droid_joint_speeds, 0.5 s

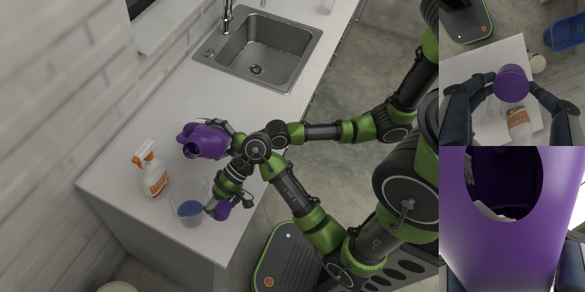R joints -29 -10 97 15 -28 31, 567 5 1076, 99 14 -2, 11 -63 76, 84, tips 0 -54 144, 12 47 146, -12 47 147. L joints -20 -10 126 -52 -104 -112, 402 221 1100, 6 16 -99, 39 91 17, 49, tips 0 33 145, 12 -33 146, -12 -33 146. Torso joints 830. Camera 253 552 1952, 25 -50 -83, -88 -47 2

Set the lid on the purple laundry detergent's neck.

[0.49, 0.17, -0.18, 1.36, -0.25, -0.85, 0.44, 0.000, 0.000, 0.000, 0.000, 0.000, 0.000, 0.000, 0.000, 0.000, -0.03, 0.60, -0.30, -0.13, -0.12, -0.33, 0.73, 0.000, 0.000, 0.000, 0.000, 0.000, 0.000, 0.000, 0.000, 0.000, 0.000]
